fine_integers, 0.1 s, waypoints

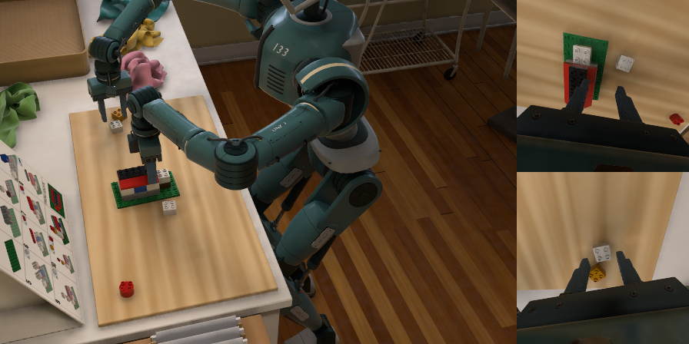R 516 -191 867, 0 0 -100, 98 19 0, 47. L 462 127 911, 1 0 -100, -1 100 0, 46. Base. Camera 584 1429 2035, -22 -72 -66, -96 27 3
51649,-19086,86682,-19929,-24273,69,4653,46153,12723,91137,-96,31354,41,4603,0,0,0

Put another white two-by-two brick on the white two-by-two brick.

51639,-19101,86607,-19934,-24277,75,4653,43039,17264,86767,1139,31391,44,4603,57,-6,5
